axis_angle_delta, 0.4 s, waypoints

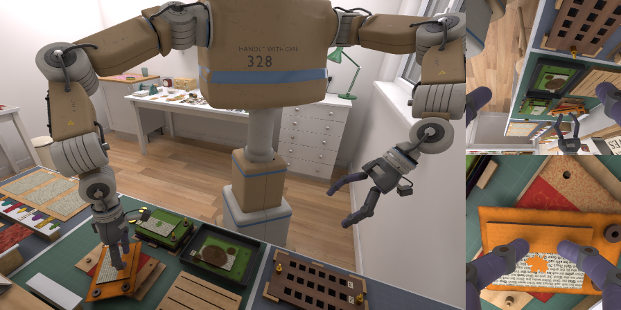R 294 -497 52, -1 1 -100, 100 -6 -1, 24, tips 0 -21 146, 0 20 147. L 414 34 195, -21 -53 -82, 93 -37 0, 95, tips 0 56 146, 0 -55 147. Base. Camera 735 -342 560, -84 26 -48, 29 96 1

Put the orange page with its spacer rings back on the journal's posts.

right position: 0.4 -0.7 0.1; rotation: -0.40 -0.13 -0.90 1.1; gripper: 2.5; thumb: 0.0 -0.1 0.0; index: 0.0 0.0 0.0
left position: -0.1 0.1 0.0; rotation: -0.90 0.08 -0.43 0.1; gripper: 9.5; thumb: 0.0 0.0 0.0; index: 0.0 0.0 0.0
base: 0.0 0.0 0.0
